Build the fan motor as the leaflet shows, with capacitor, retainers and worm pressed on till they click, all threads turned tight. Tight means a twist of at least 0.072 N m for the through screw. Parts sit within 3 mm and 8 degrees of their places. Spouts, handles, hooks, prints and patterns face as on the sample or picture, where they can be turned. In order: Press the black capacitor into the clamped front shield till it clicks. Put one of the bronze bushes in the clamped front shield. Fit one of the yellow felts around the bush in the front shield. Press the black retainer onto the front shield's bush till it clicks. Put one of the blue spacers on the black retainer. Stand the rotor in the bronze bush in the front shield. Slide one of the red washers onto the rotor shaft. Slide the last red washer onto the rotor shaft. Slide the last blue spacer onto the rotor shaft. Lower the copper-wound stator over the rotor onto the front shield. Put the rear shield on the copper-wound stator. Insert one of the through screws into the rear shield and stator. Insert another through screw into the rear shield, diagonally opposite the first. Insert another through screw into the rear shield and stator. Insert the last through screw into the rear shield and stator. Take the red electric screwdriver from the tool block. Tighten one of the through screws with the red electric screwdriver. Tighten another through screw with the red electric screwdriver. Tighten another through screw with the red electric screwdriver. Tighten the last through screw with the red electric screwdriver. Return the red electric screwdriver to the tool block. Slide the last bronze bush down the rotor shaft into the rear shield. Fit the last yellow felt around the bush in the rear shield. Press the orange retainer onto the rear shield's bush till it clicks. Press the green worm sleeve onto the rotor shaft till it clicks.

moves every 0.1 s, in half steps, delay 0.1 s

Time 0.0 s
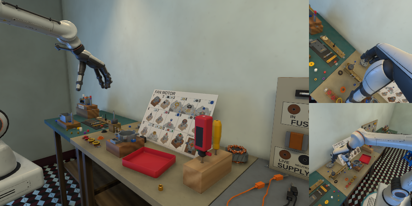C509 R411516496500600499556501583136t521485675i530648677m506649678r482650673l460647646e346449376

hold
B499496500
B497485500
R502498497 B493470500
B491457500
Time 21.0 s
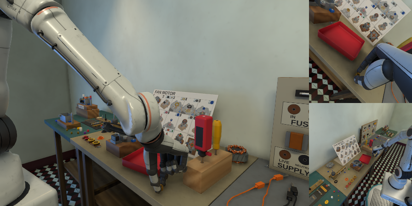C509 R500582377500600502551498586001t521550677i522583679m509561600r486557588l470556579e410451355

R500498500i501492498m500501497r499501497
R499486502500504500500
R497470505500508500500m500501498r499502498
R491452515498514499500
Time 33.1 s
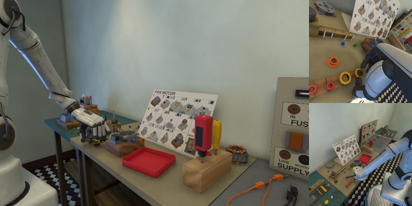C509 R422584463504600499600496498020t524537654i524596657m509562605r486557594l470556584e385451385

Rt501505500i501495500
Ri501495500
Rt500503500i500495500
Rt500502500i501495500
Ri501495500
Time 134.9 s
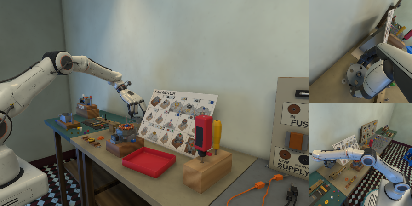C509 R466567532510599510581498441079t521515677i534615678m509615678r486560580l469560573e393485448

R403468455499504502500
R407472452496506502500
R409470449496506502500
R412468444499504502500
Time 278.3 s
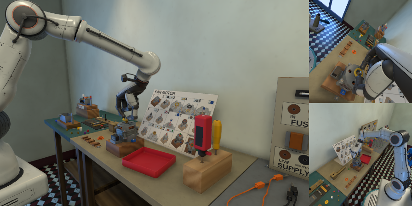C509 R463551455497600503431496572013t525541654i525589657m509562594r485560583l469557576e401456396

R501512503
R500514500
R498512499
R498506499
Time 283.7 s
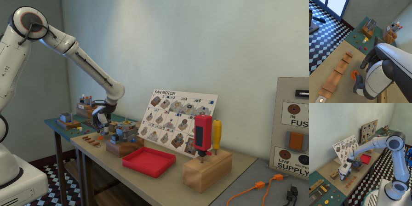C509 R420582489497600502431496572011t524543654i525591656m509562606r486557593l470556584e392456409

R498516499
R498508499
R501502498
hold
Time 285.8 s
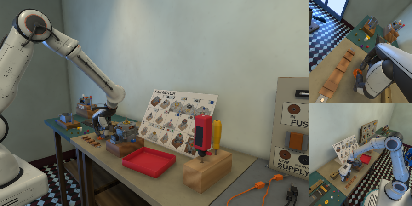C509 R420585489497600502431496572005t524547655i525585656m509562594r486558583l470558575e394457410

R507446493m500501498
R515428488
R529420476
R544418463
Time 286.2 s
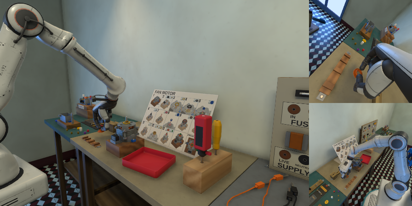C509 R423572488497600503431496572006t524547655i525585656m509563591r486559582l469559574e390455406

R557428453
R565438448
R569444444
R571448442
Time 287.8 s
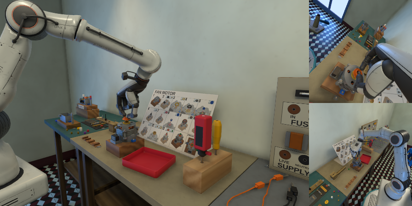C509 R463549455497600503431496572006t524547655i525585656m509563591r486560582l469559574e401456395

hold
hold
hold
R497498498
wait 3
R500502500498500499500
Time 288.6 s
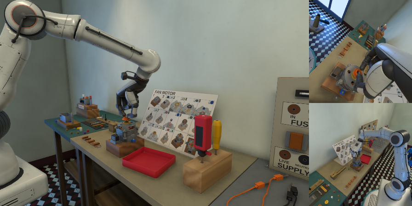C509 R463549455497600503431496572006t524547655i525585656m509563591r486560582l469559574e401456395

R501506503497500498500
R499508502497500498500
R498508499
R498508499
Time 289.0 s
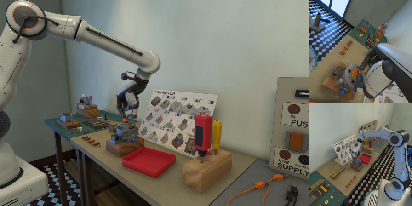C509 R463551455498600500431498572006t524547655i525585656m509563591r486560582l469559574e401456396

R498508499
hold
R498500499
hold
hold
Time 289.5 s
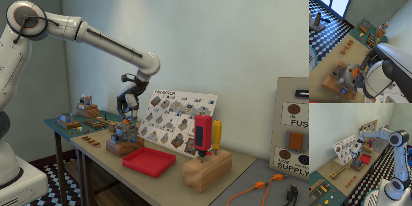C509 R463552455498600500431498572006t524547655i525585656m509563591r486560582l469559574e401457396

R498504499t501505498i501496500r500501499
R498510499
R497516498
R498520496
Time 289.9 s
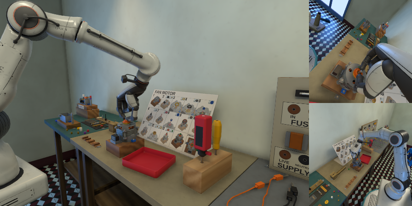C509 R463553455498600501431498572006t524547655i526585657m509563591r486560582l469559574e402457396

R498524496
R496530495t501504499i500496498
R496534495
R496538495
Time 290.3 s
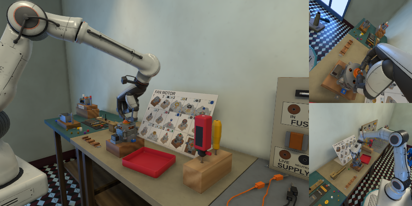C509 R463554456498600501431498572006t524546653i526585655m509563591r486560581l469559574e402457396

hold
hold
R498516496
R498504499
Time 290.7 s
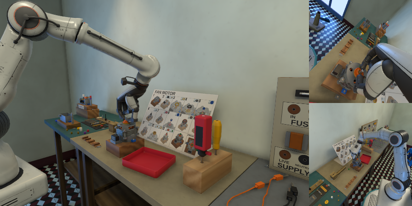C509 R463555456498600501431498572007t524545653i526585654m509563591r486560581l469559574e402457396

R498504499
R498506499
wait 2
Rt500503500i500498500
Rt500500499i500499500
Rt500499500i500501500
hold
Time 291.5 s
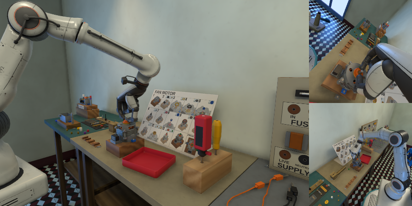C509 R463554456498600501431498572007t524545653i525584655m509563591r486560581l469559574e402457396

hold
hold
R498486499t501502501i500501502m499499514r500497512l501497511
R498468499t501504500i500499500m500499512r500497510l501497509
R498456499500502500500t501505499i500498499m500500506r500499505l501499505
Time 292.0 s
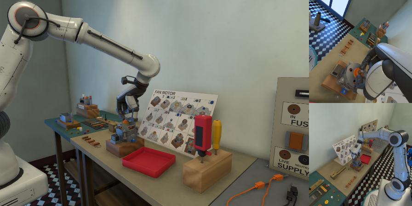C509 R463553456498600500431498572008t524544654i525586656m509562594r486559584l470557576e402457396

R497456505501506498500t500501501i500501501m500500503r500500503l500500503
R489464522501516498500m500500503r500500503
R480476537503526499500r500500503
R475484545504530498500r500500501
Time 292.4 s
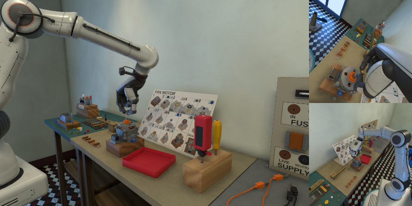C509 R462545458499600501435498576005t525548654i526586657m509561604r486557593l470556584e398455395

R473488552505534496500
R472498553504534493500
R474510550504534493500
R479528541506534494500
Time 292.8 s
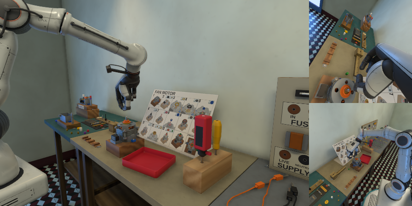C509 R457543469501600502456499590006t525547655i526587657m509561605r486557593l470555585e389451393

R483544532506534494500
R486554522504534493500
R490556517504536493500
R491558511504534493500
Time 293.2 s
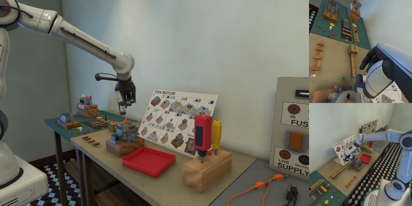C509 R454552477505600503480499598006t525547655i526587657m509561605r486557593l470555585e382450392

R493562507502534492500
R495560504502534492500
R496558502501534494500
R497554501501530494500
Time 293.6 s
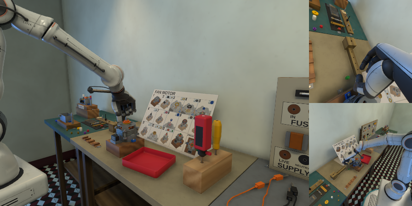C509 R453565479509600502506498600006t525547655i526587657m509561605r486557593l470555585e379449391

R497546501501524494500
R497542498501518494500
R499534497500512496500
R499520497499506497500
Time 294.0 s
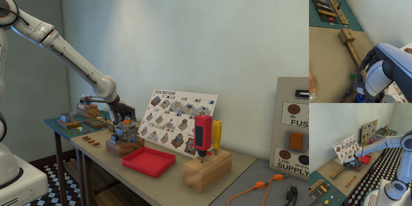C509 R453576480513599500525497597006t525547655i526587657m509561605r486557593l470555585e379449393

hold
hold
hold
hold
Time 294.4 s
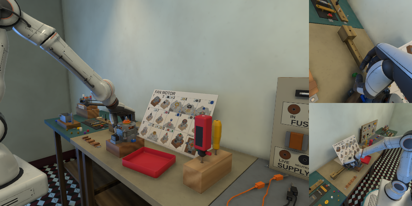C509 R453578480514599499528497596006t525547655i526587657m509561605r486557593l470555585e380450394

R500510500
R500520500
R501524498
R499518497
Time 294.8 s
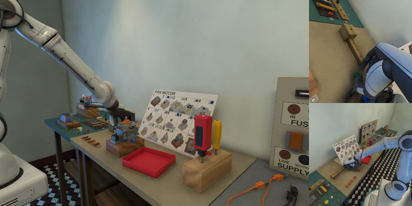C509 R453581480514599499528497596006t525547655i526587657m509561605r486557593l470555585e381450395

R499508497
hold
hold
Rt500503500i500497500
Rt500505500i500494500
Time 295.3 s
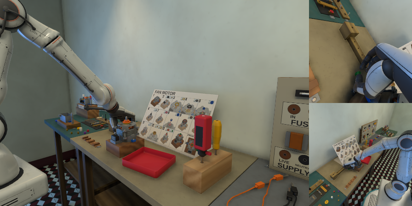C509 R453583480514599499528497596006t525547655i526587657m509561605r486557593l470555585e383450396

hold
Rt500504500i501494500
Rt500503500i501494500
R500500500t500503500i501494500
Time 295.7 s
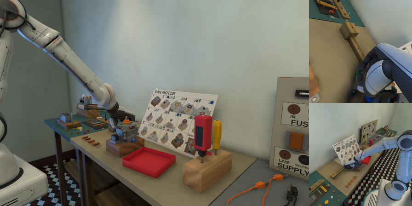C509 R453583480514599499528497596000t525552655i526580657m509561605r486557593l470555585e383450396

Rt500500498i500498498
Rt500502497i500497497m500500496r500500497l501501497
Rm500499495r500500496
Rt501505499i501496499m500500495r500500496l501501496
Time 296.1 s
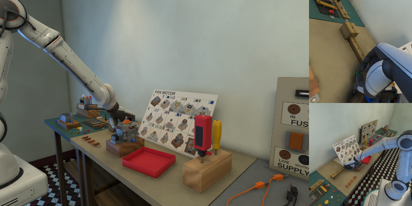C509 R453583480514599499528497596000t524551654i526579657m509562603r486557592l470556583e383451397

Rm500500495r500500496l500500496
hold
Ri500496498m500500496r500501496l500501497
R498498499
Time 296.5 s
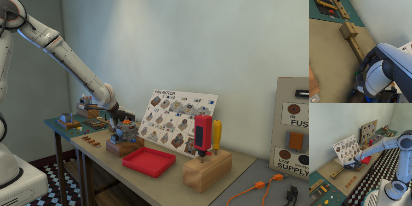C509 R453583480514599499528497596000t525551655i526579658m509562597r486557587l470556579e383450396

R498484499500502500500m500501498r500501497l500501498
R500468500500506500500
R501452498500510500500
R500444496500514500500
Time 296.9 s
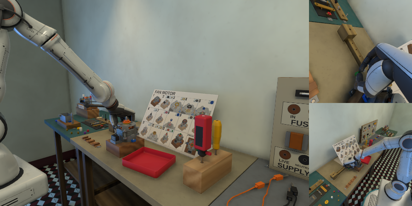C509 R453579480514599499531497595000t525551656i526579658m509562595r486558584l469558576e381450395

R502438492500516500500
R505434489500518500500
R506430487500520500500
R509426477500522500500
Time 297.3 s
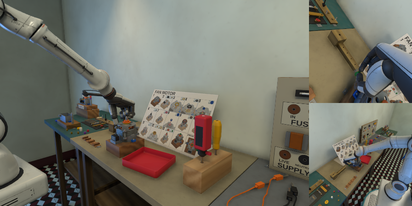C509 R453565478514599497543497590000t525551656i526579658m509562595r486558584l469558576e373448388

R516418463499524502500
R525418445497526501500
R529430433497528501500
R531442427497528501500
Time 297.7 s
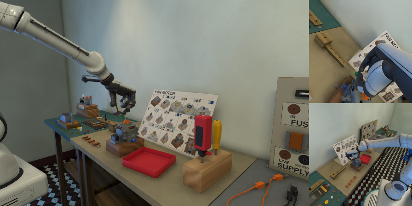C509 R457549468513599495559497581000t525551656i526579658m509562595r486558584l469558576e363447379

R528456431497524501500
R523476444498518499500
R516498463498512499500
R508510479497506501500
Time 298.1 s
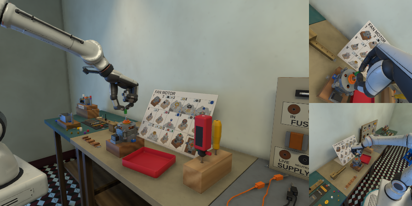C509 R463541455512599493571496570000t525551656i526579658m509562595r486558584l469558576e356448374

R505510491
R501506498
hold
hold
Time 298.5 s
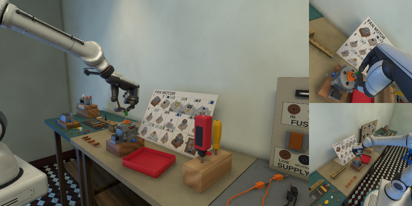C509 R463543453511599492572497569000t525551656i526579658m509562595r486558584l469558576e356448374

hold
R500502500499500502500
R503504499498500503500
R503506499498500503500
R500508500
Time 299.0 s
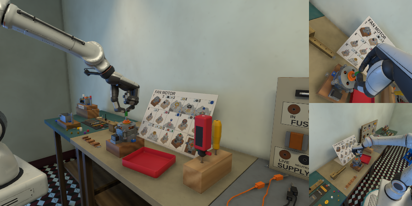C509 R464543453510599491572499569000t525551656i526579658m509562595r486558584l469558576e357448375

R498508499
R498510499
R500510500
R500510500
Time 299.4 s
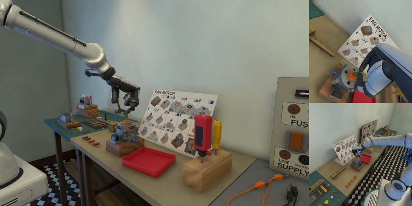C509 R463545453509599491572500569000t525551656i526579658m509562595r486558584l469558576e358447376

hold
hold
hold
R499508497t501510495i502491496r499501500
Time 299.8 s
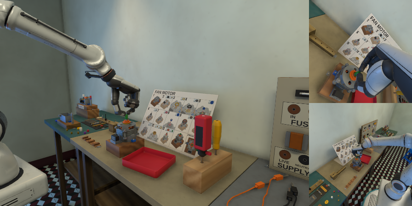C509 R464547454509599491572500569000t525551656i526579658m509562595r486558584l469558576e359447376

R499514497t502518490i503484491
R498518499t503525486i505478486m500501498r499501499l501500499
R497524498m500501497r500501497l500501498
R495530497m500501496l500501497
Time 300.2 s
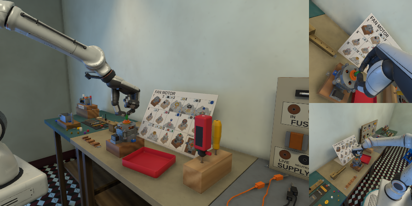C509 R464547454510599491572499569000t524552655i526579657m509563594r486559584l469558576e359447376

R496536495i505476485r500501497
Rm500500498r500502498l500501498
hold
hold
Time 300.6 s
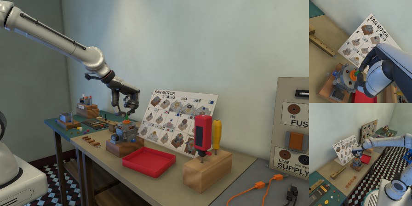C509 R464548454511599492572498569000t524552654i526579657m509564590r486560580l469559573e359447376

R495532497
R497518498
R500506500
R500504500
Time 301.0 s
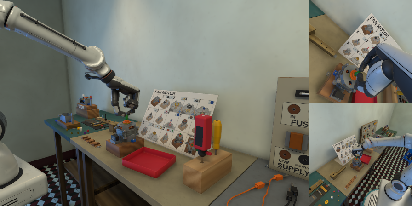C509 R464548454510599491572499569000t524552655i526579657m509563590r486561580l468560572e359447376

R500504500
hold
hold
Rt502519490i503482489r500500499
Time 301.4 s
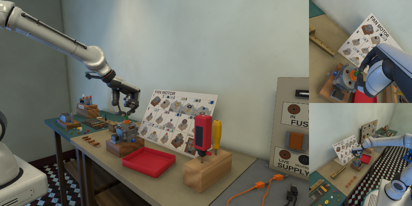C509 R464547454510599491572499569000t524552655i526579658m509563590r486561580l468560572e359447376

Rt501507497i501493497
Rt500499500i499500500r500500501
Rt501498500i497502500r500500501
Rt501498500i499503500
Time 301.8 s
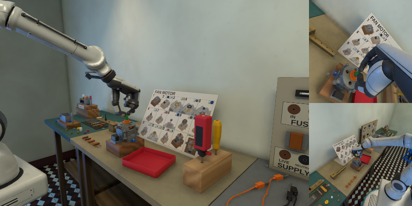C509 R464548454510599491572499569000t523551655i527579657m509563590r486561580l468560572e359447377

Rt500497500i499504500
Rt500496500i499505500
Ri499503500
Rt501499500i500503500m500499503r500499502l500499502
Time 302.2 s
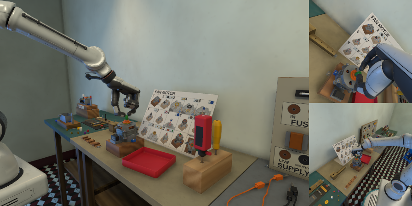C509 R464548454509599491572500569005t524547655i526584657m509563590r486561580l468560572e359447377

Rt500502500i500501500m500499508r499500505l501497504
Rm500499508r500497508l501497508
Ri500499499m499500509r500499506l501499504
Rm499500508l501500502
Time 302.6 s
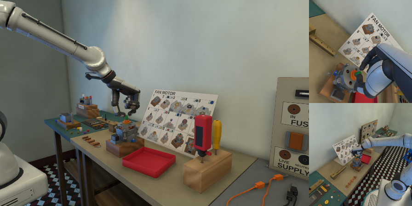C509 R464548454509599491572500569004t524548655i525585657m509562598r486559587l469556578e359447377

Rt500500499m500500503r500500503l501500502
Rm500500503
Rr500500503l500500502
Rr500499502l500500502
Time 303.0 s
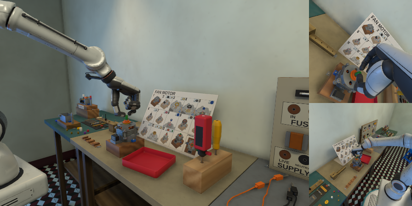C509 R464548454509599491572500569003t524549654i526585657m509562603r486559590l469556581e359447377

R501500498m500500501r500499502l500500502
Rm500500501r500499502l501500502
hold
Rl501499501
hold
Rl500499501
R500484500
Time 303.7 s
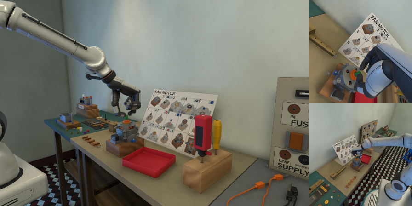C509 R464548454509599491572500569003t524549654i526585657m509562605r486557593l470556584e359447377

R500456500
R500430500
R500414500
R500414500
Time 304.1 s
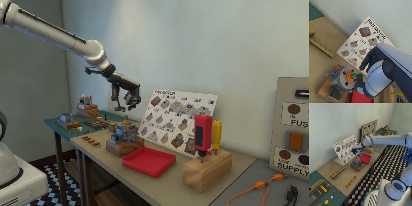C509 R464540454510599491572499569003t524549654i526585657m509562605r486557593l469555585e357448375

R500424500
R500448500
R501474498
hold
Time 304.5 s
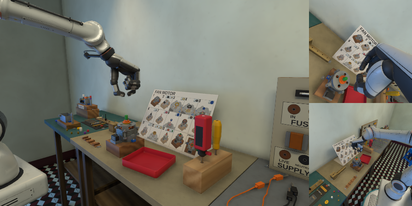C509 R464524454510599491572499569003t524549654i526585657m509562605r486557593l469555585e354448373

hold
hold
hold
hold
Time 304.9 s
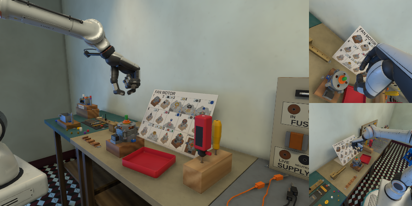C509 R464523454509599491572500569003t524549654i526585657m509562605r486557593l469555585e354448373

hold
hold
hold
hold
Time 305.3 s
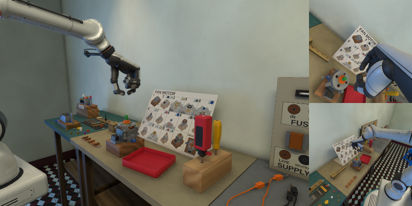C509 R464523454509599491572500569003t524549654i526585657m509562605r486557593l469555585e355448373

done
